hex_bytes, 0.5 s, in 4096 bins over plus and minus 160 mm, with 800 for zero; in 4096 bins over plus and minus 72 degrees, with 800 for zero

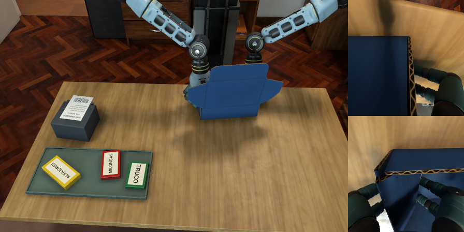R 90 784 807, 9 97 -21, 99 -8 9, 44, tips 19 -32 120, 19 29 123, -19 28 119, -19 -29 119. L 272 795 819, 2 90 -43, 100 1 7, 7, tips 19 12 108, 19 -11 107, -19 -11 107, -19 12 107. Base. Camera 802, -2 73 69, 100 2 0

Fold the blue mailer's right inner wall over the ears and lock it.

7FC7A183485A6F27EFAAF80082E7D48007DF7C68007CA7D280082F7D4800805801800800800F57800800800800800800800800800800800800800800800
